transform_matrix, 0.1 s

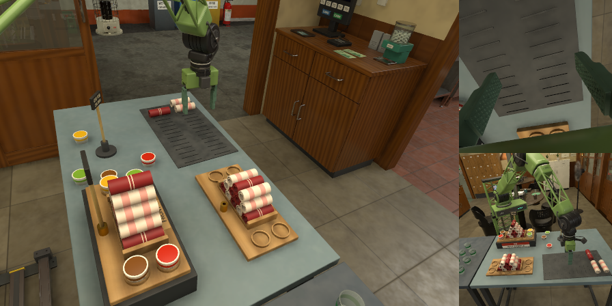R 986 135 104, -1 -1 -100, 88 -47 0, 93. Base. Camera 255 -402 595, 70 38 -60, 53 -84 9
matrix: 0.466 0.885 -0.006 0.986 0.885 -0.466 -0.006 0.135 -0.008 -0.002 -1.000 0.104; gripper: 0.093
base: 0.000 0.000 0.000

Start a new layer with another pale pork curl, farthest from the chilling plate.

matrix: 0.459 0.889 0.004 1.015 0.889 -0.459 0.001 0.179 0.003 0.003 -1.000 0.094
